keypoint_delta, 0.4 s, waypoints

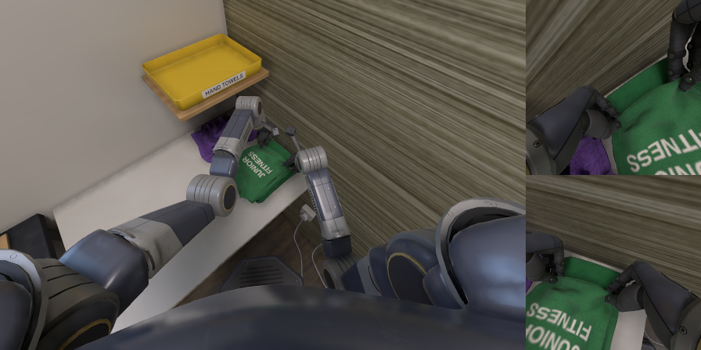R 96 622 411, -52 84 18, 70 29 66, 0, tips 16 37 125, 21 52 126, 7 53 126, -12 47 122, -28 49 109. L 2 630 511, -21 97 -14, -67 -24 -70, 1, tips 15 -35 125, 21 -51 126, 1 -51 125, -13 -47 121, -28 -49 109. Base. Head -6 60. Camera 1510, 0 87 50, 100 0 0

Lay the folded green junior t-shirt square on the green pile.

R500494498500501502494499496t507548470i497472486m498485492r500500500l500500500 L500494500501499501494498495t507453472i497528485m504512493r500499500l500500500 B500500500
